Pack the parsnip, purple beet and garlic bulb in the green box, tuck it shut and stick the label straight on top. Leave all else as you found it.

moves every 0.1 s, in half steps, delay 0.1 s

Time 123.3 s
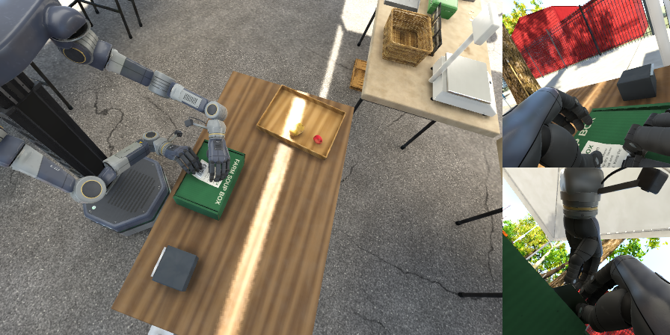C563 R463723361568538438544410493000t515542624i521553625m504552624r488547621l473550609e373709330 L477718352487585449474547584037t515480625i521428625m504428625r488427622l473424609e419703446

Rt500507498i499494498
Rt500502499i500498499m500499499 L497502499
R499498498t500499500i500501500m500501500r500501500l500501500 L497506499
R501494497t500498500i500502500m500502500r500502500l500502500 L496512500
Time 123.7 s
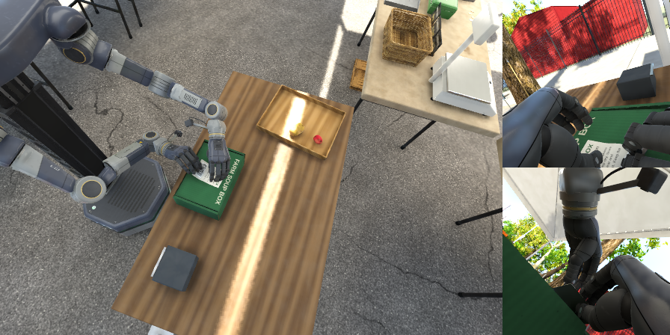C563 R463723361568538438544410493000t515541624i521554626m504553624r488547621l473550609e373709330 L477719352487585449474547584036t515479625i521428625m504428625r488427622l473424609e419703446

R501492497t500499500i500501500m500501500r500501500l500501500 L496516500
R499492498t500498500i500501500m500501500r500502500l500502500 L496518500
R499494498t500496500i500504500m500504500r500504500l500504500 L496518500
R497494499t499490500i500508500m500508500r500510500l499512500 L497518499
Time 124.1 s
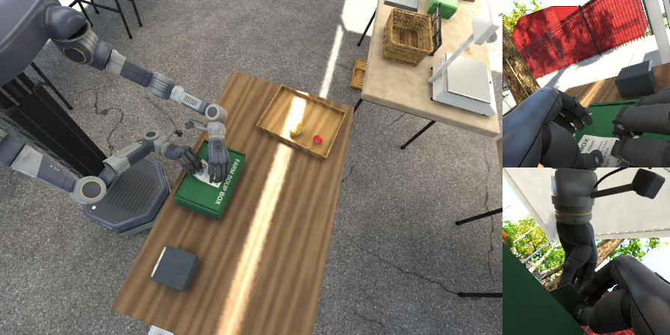C563 R463722361568539438544411493002t516538624i521555625m504554625r488549621l473552609e374709330 L476722352487585448474547584035t515478624i521428625m504428625r488427622l473424609e418705446

R496494500t499490500m500508501l500509500 L496522498
R492496502t498492500r500509500l500507500 L496522498t499505501
R488498503t498496499r500507501l500505500 Lt499508501
R486498504 L495518496t498511502
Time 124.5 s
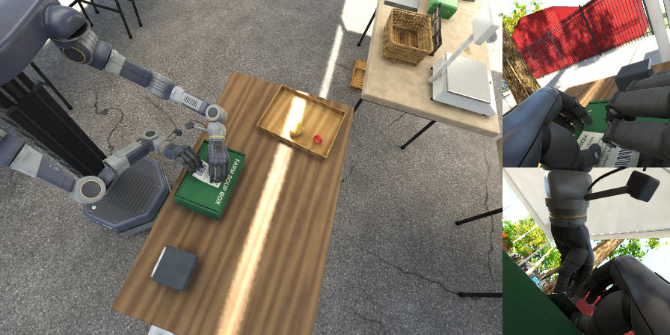C563 R463721361568538438544410493021t517526625i521563625m504562625r488560621l473563609e374709330 L477723352487585448474548584028t517471623i521428625m504428625r488427622l473424609e418705446

R486498504t497501499 Lt496513502
R484498505 Lt495515502
R485498507t496503500 Lt494516502
R487498506 Lt493517502
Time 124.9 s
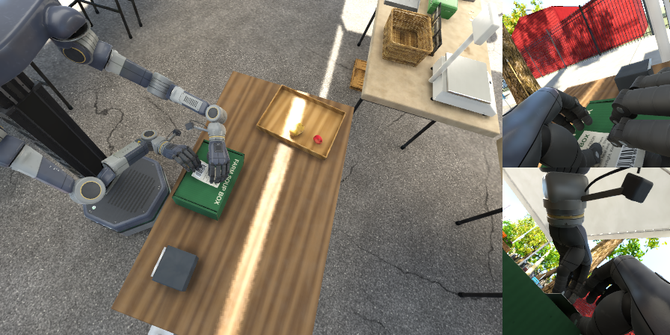C563 R461721361569538438544410493022t517526624i521563625m504563625r488563622l473566609e373709329 L476723352487585448474548584029t519472623i521428625m504428625r488427622l473424609e418705446

R487498506t495504499 L496516498t493519502
R487498506t495504499 Lt492520502
R489498505t495504499 Lt491521502
R489498505t495504499 Lt491522502
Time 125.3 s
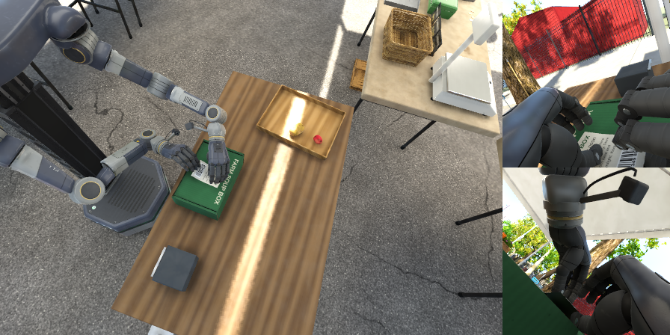C563 R460721362569538438544410493020t517528625i521563625m504563625r488563622l473566609e373710329 L476723352487584448474548584030t518473623i521428625m504428625r488427622l473424609e418705446

R489500505t498502499 Lt490522501
R494502501t502500500 Lt491523501
Lt491524501
R500500500 Lt491525501
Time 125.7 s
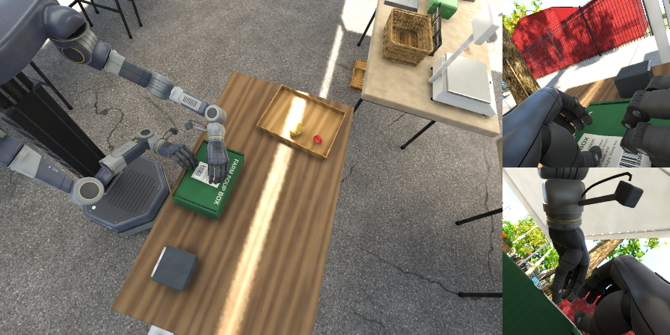C563 R458721362569538438544410493017t514531624i521563625m504563625r488563622l473566609e372710329 L476723352487584448474548584031t516474624i521428625m504428625r488427622l473424609e418705445

Lt491525500
Lt491526500
hold
Lt491527499
Lt490527499
R503500501 Lt490528499
R503502501
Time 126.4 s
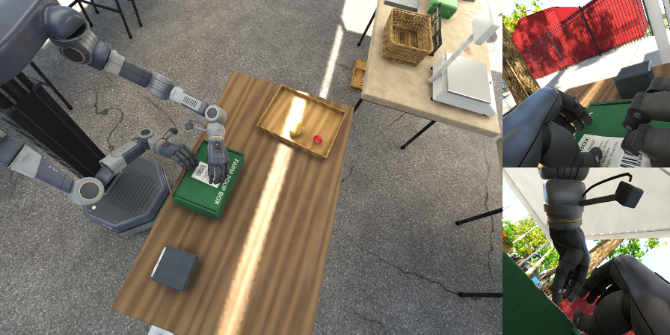C563 R458721362569538438544410493017t514530624i521563625m504563625r488563622l473566609e372710329 L476723351487584448474548584033t516476624i521428625m504428625r488427622l473424609e418705445

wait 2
Lt490528499
hold
R498500501
R495498503
R485494507 L500522504
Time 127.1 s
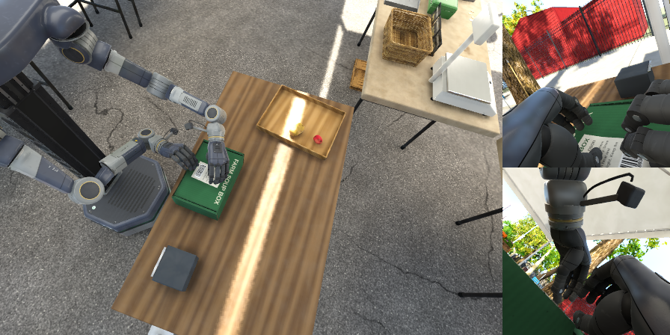C563 R458721363569538438544410493017t514530624i521563625m504563625r488563622l473566609e372710329 L476722351487584448474548584033t516476624i521428625m504428625r488427622l473424609e418705445

R477490509 L500518504
R470488509t501499500i500502500m500502500r500502500l500501500 L499512506t490528498
R466486507501498502500e493500488 L499502506t490527498
R467484497504496502500t500496500i500504500m500504500r500504500l500504500e487502475 L495494508t492524498
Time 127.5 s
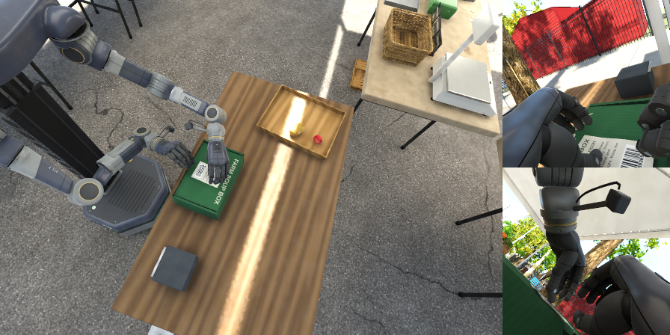C563 R454719364569538438544410493018t515530624i521563625m504563625r488564622l473566609e371711329 L476722351487584448474548584036t514479624i521428625m504428625r488427622l473424609e418705445

R469480479509494504500e478506460 L487488510t494521498
R469480465513492506500t500495500i500505500m500505500r500505500l500505500 L474486511t498510499
R469478458513490506500 L459488513t502501500
R468478456513490506500t500495500i500505500m500505500r500505500l500505500 L457498515t506485501
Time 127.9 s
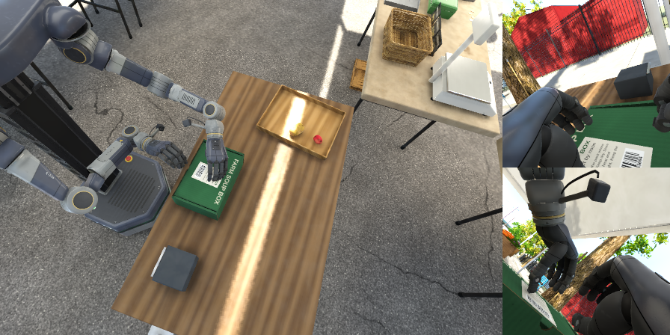C563 R447716361570544444547412490026t515526624i521568625m504567625r488568622l473570609e366712320 L474719353487585449474547584058t506501622i521428625m504428625r488427622l473424609e417706448

R468480456515490505500 L466510509t507482502
R470480455515490505500t500494500i500505500m500505500r500505500l500505500e455492443 L478518506t506484501
R472480454514490508500 L489524505
R473480456514490508500t500494500i500505500m500505500r500505500l500505500 L494522501
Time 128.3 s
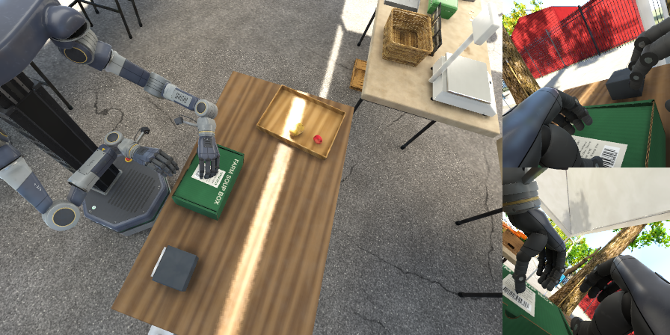C563 R440711351572553455552416484037t515521624i521573626m504573625r488573622l473575609e355712307 L467721355487585448474547584041t513483624i521428625m504428625r488427622l473424609e412711451

R471480457515490505500 L496514500
R471480457515492505500t500496500i500504500m500504500r500504500l500504500
R474482457513492506500i500502500 L498500497
R480486468510492505500 L497488499t499506501i500498500m500498500r500498500l500499500
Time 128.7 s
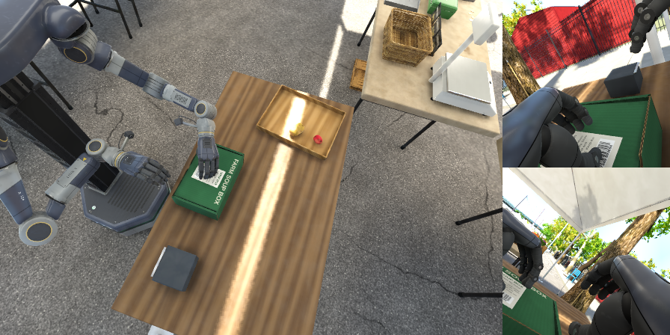C563 R434707342572561467557421479047t514516624i521578626m504578625r488578622l473581609e344709296 L466723356487585448474547584033t515476623i521428625m504428625r488427622l473424609e410712451

R488492484 L498474504t499506501e510490508
R492496495 L503462520t500506500i500496500m500496500r500496500l500496500e510486517
R496498500500500500500 L508460544t500503500
L510462562t500504500i500495500m500495500r500495500l500495500
